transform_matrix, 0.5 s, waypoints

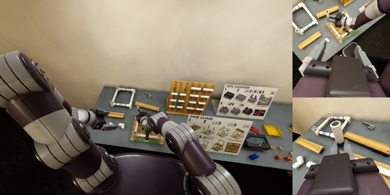R 555 148 119, 81 49 -33, 51 -86 -1, 20. L 306 249 388, 42 -44 -79, -72 -69 1, 94. Base. Camera 18 12 984, 62 8 -78, 13 -99 0
right matrix: 0.291 0.513 0.807 0.555 0.162 -0.858 0.487 0.148 0.943 -0.011 -0.333 0.119; gripper: 0.020
left matrix: 0.549 -0.725 0.416 0.306 -0.573 -0.689 -0.444 0.249 0.608 0.005 -0.794 0.388; gripper: 0.094
base: 0.000 0.000 0.000

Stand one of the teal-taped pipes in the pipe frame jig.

right matrix: 0.291 0.513 0.808 0.554 0.161 -0.859 0.487 0.148 0.943 -0.011 -0.333 0.092; gripper: 0.000
left matrix: 0.550 -0.725 0.416 0.306 -0.573 -0.689 -0.444 0.248 0.608 0.005 -0.794 0.388
